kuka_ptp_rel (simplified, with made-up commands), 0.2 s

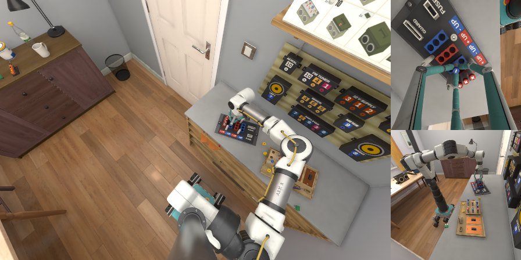R joints 101 -3 -114 75 107 -69 -57, 595 146 68, -2 1 -100, -65 76 3, 12, tips 0 -12 199, 11 6 200, -11 7 199. Torso joints 363. Base. Camera 51 35 1045, 31 26 -92, 63 -77 0

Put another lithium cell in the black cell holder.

GRIP(13.1)
SET_thumb({thumb_x 0.0, thumb_y -7.1, thumb_z 2.0})
SET_index({index_x 10.8, index_y 6.1, index_z 4.1})
SET_middle({middle_x -10.3, middle_y 4.3, middle_z 3.5})
